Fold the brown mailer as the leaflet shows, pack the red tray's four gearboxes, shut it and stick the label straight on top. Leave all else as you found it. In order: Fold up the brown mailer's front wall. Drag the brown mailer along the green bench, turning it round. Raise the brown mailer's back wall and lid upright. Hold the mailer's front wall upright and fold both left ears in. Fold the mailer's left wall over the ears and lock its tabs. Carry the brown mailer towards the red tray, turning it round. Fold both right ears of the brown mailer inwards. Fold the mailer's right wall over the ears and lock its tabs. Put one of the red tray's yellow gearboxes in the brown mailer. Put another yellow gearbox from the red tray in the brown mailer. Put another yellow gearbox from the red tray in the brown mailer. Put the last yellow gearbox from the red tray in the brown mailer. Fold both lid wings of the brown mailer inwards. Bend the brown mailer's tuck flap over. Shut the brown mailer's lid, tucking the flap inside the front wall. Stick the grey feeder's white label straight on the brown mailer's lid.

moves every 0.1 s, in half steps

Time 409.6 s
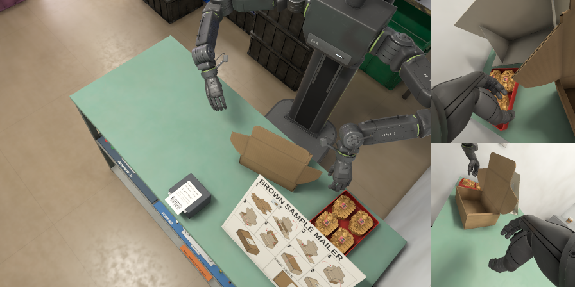C562 R513787453532594490510486402051t512507604i518571605m504572605r489572602l477573592e513746550 L612790366498600510499490600032t513483604i517438605m503439605r490438602l477436592e686722399

R465492545503526489500 L485512392499452498500e419504487
R483496522500514493500 L485512392499454498500
R497498507501504497500 L485514392500454500500
L487516392500454500500
L488526401500452500500
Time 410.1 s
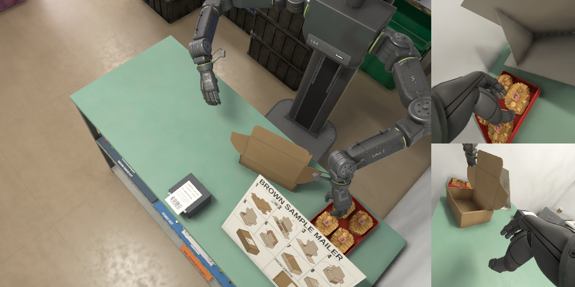C562 R510786457534593488501487401051t512507604i518571605m504572605r489572602l477573592e514745557 L608793343496599511465489593032t513483604i517438605m503439605r490438602l477436592e669724397

L491536416499454498500
L493532448497468499500
hold
hold
hold
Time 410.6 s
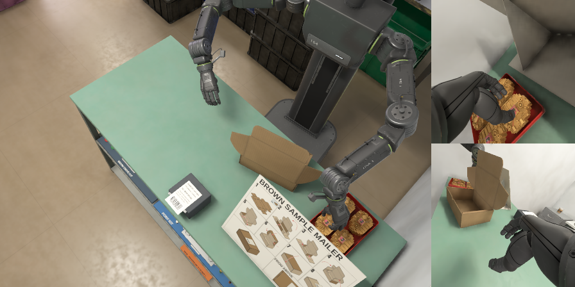C562 R510786457534593488501487401051t512507604i518571605m504572605r489572602l477573592e514745557 L607797334494599509450489586032t513483604i517438605m503439605r490438602l477436592e655731398

hold
hold
hold
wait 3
L503498501
hold
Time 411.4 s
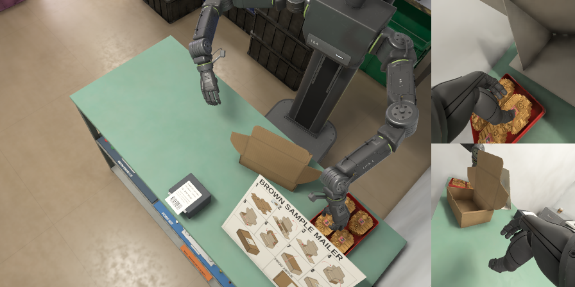C562 R510786457534593488501487401051t512507604i518571605m504572605r489572602l477573592e514745557 L607797334495599509450490586032t513483604i517438605m503439605r490438602l477436592e655731398

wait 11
R504496502
hold
hold
hold
hold
B501504500
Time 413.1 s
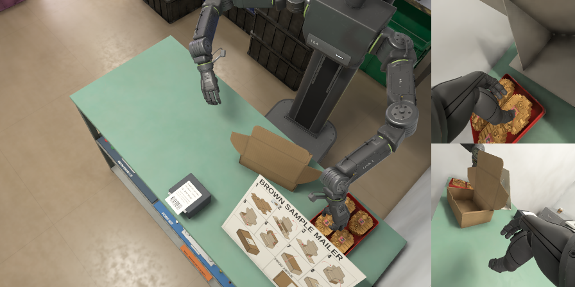C562 R510786457534593488501487401051t512507604i518571605m504572605r489572602l477573592e514745557 L607797334495599509450490586032t513483604i517438605m503439605r490438602l477436592e655731398

B502517502
B503532504
B504542505
B504542504
B503533503
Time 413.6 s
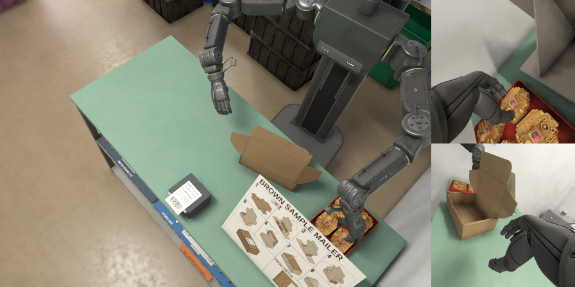C562 R523786444534593489502487401051t512508604i518571605m504572605r489572602l477573592e524745544 L621798322494599509448489585032t513483604i517438605m503439605r490438602l477436592e667731387

hold
hold
hold
hold
hold
